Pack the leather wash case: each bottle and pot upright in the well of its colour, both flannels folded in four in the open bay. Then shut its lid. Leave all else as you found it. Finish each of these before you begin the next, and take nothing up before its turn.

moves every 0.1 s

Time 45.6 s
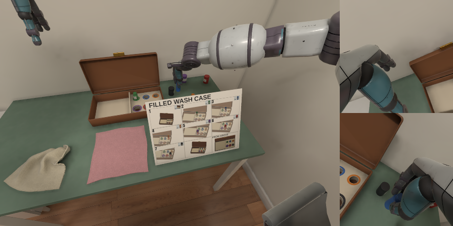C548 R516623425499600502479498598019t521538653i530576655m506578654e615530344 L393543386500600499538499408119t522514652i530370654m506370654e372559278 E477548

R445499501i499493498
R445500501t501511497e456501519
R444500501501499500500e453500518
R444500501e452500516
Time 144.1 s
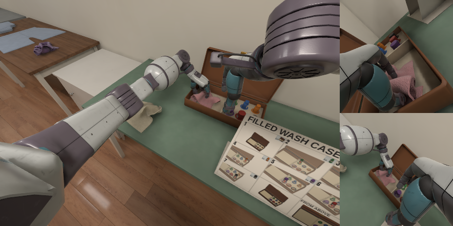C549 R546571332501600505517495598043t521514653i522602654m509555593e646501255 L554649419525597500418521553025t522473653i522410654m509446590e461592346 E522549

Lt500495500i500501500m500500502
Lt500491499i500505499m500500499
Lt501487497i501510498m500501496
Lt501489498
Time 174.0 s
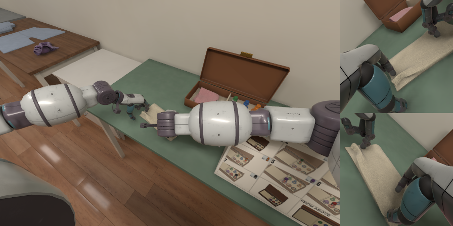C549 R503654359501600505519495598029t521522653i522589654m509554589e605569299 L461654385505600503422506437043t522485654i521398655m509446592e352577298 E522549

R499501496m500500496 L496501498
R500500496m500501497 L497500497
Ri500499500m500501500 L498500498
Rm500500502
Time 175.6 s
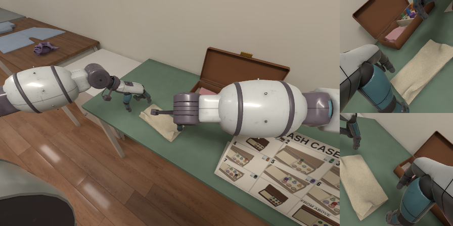C549 R518623350501600506519494598041t522515653i522600654m509554593e622550292 L464633382506600505410507456060t522497654i521386655m509446592e349567300 E522549

R538458483i500501500e537470471 L510484496502515500500
R539459482e536472468 L510486495501515500500
R539460483e535472465 L510487495501515500500
R539460483e535472462 L510489496501515500500
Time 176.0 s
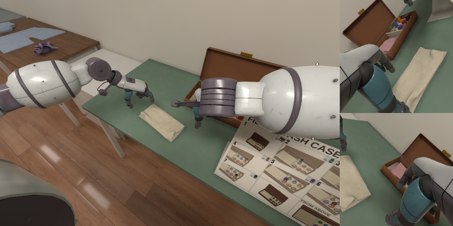C549 R532608344501600506519494598042t522514653i522601654m509554593e636539279 L468628381507600506404508473060t522497654i521386655m509446592e352569302 E522549

R539460483e532473460 L511490496501515500500
R540463481e532477456 L510494495501515501500
R542464481e532479451 L511494496502515501500
R544468481e531483447 L511498495501516500500
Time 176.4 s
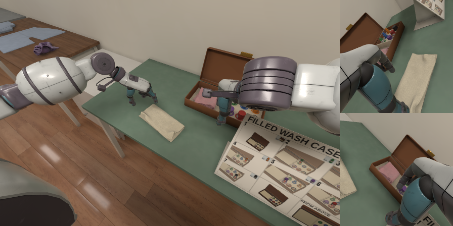C549 R550591335501600506519494598042t522514653i522601654m509554593e649529261 L473624379508599507400508497060t522497654i521386655m509446592e356574305 E522549

R545472480e529487444 L512501494501517500500
R545476480e526489442 L512504494502518501500
R545479480e523491440 L513507495502519501500
R546482479e521497437 L513511495502520501500
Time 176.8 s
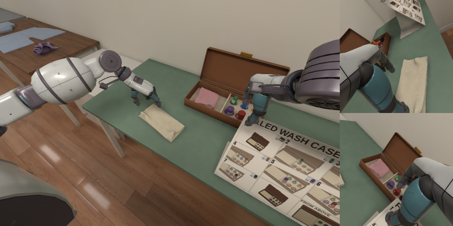C549 R568582327501600506519494598042t522514653i522601654m509554593e660525238 L478626377510599508403508523060t522497654i521386655m509446592e362581310 E522549

R547484478e518500435 L514515495502520500500
R548487478e515503434 L514519494502520500500
R549485479e511502433 L514519495502519501500
R548487478 L513520494502519501500
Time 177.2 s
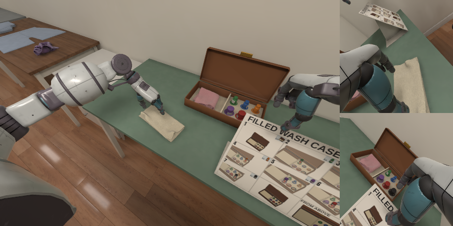C549 R588576318501600505519494598042t522514653i522601654m509554593e666526211 L483634374512599508413507549060t522497654i521386655m509446592e371588315 E522549

R547487479 L513519494502519501500
R539490482 L511517494501516501500
R530492487 L509512497501512501500
R517495493 L504507499501507501500
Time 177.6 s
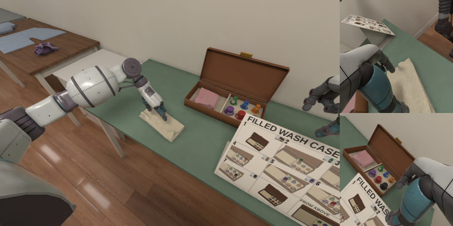C549 R603572311501600505519495598042t522514653i522601654m509554593e666529190 L487640372514599507426506566060t522497654i521386655m509446592e378593319 E522549

R507498497 L501504500500503500500
R500499500500500500500
hold
hold
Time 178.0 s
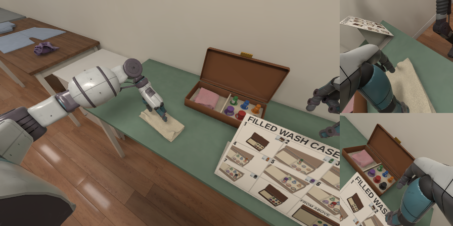C549 R603572311501600505519495598042t522514653i522601654m509554593e666529188 L488640372514599507426506567060t522497654i521386655m509446592e379594319 E522549

L503511500t500502500i500499500
L505521500
R500501500 L506529500
L505527501
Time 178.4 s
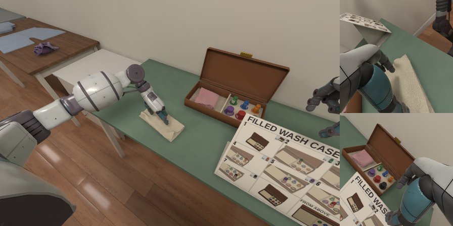C549 R603572311501600505519495598042t522514653i522601654m509554593e666529188 L489649372514599506426506567063t521499654i521385655m509446592e381597318 E522549

L503525500
L501520500
L500512500e500501500
hold
